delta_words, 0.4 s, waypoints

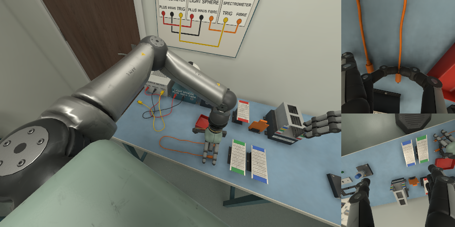R 458 307 151, 0 100 0, -84 0 55, 126, tips 0 -75 145, 23 74 147, 0 74 147, -23 74 147. L 201 621 284, 5 100 -8, 23 6 97, 0, tips 0 11 129, 23 -97 134, 0 -7 131, -23 -95 136. Base. Head 33 51. Camera 1477, 0 78 63, 100 0 0

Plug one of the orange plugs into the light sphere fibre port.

R right 0 tipaway 0 L left 5 up 43 away 13 ccw 7 tipleft 1 close 1t500494497i500505504m500510495r500502502
